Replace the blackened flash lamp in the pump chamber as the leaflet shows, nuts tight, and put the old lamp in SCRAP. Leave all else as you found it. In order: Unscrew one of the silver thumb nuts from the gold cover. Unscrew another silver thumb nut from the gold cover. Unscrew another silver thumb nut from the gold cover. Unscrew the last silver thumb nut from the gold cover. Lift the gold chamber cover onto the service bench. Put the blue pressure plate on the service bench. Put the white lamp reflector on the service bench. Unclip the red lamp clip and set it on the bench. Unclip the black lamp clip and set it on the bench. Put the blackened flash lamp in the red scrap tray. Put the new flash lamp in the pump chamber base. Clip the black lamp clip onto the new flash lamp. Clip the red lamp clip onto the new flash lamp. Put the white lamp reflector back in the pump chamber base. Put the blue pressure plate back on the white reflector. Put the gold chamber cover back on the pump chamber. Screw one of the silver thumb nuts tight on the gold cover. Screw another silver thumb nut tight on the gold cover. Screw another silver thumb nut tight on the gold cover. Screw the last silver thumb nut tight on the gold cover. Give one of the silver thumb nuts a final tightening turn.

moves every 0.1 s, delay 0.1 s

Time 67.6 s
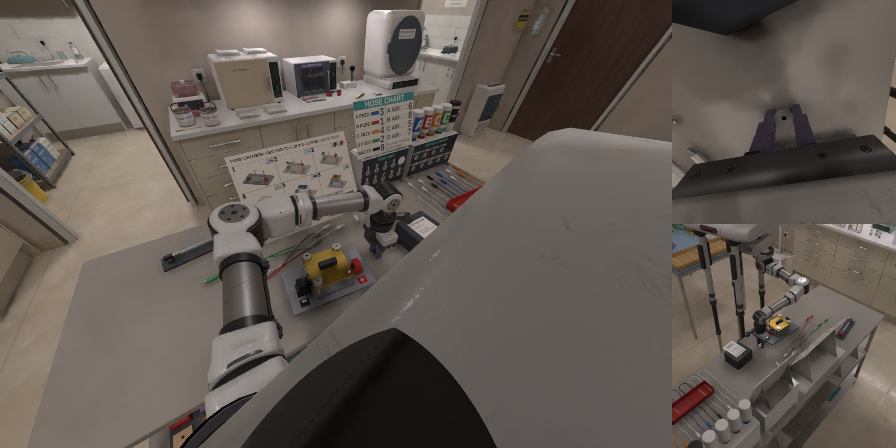C544 R531645367500600500544500410024e451576326

hold
hold
hold
R500496500500502500500
R500484500500507500500
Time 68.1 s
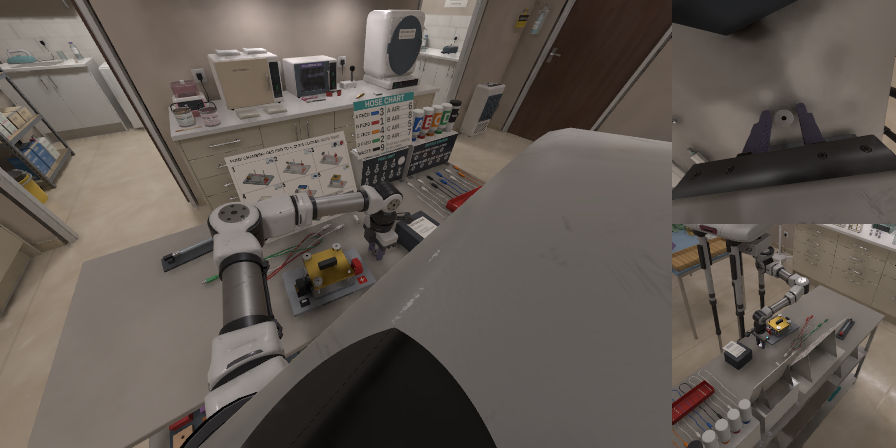C544 R531645367499600500543500410036e451576326

R499470499500517500500
R495458496500535500500
R488453490500550500500
R480455483500555500500
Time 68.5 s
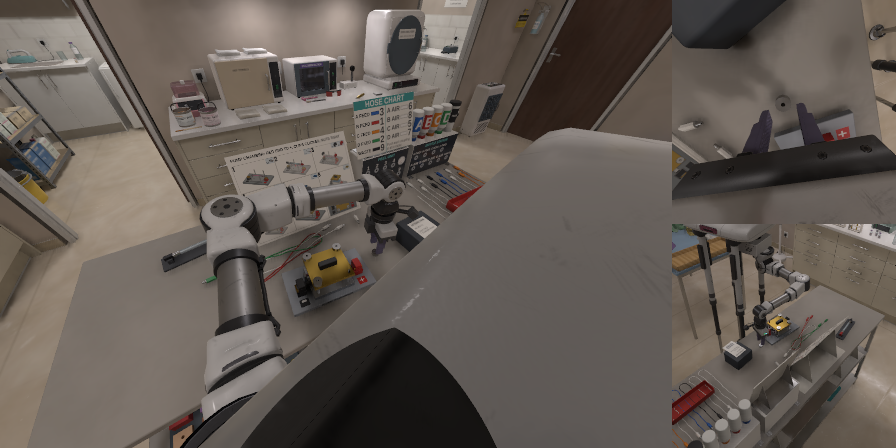C544 R528628365500600500496500400036e448568324

R472462476499556500500e469490482
R466473470499556500500
R462483466500556500500
R460492464500556501500
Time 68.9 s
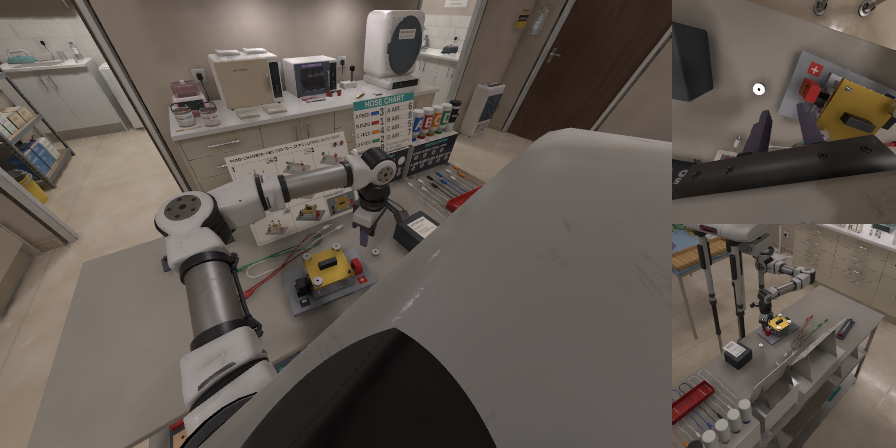C544 R517616354500600500430500429036e432565314

R458497463499556501500
R458500463499556501500
R459500465499554501500
R463500467499550500500e468503459
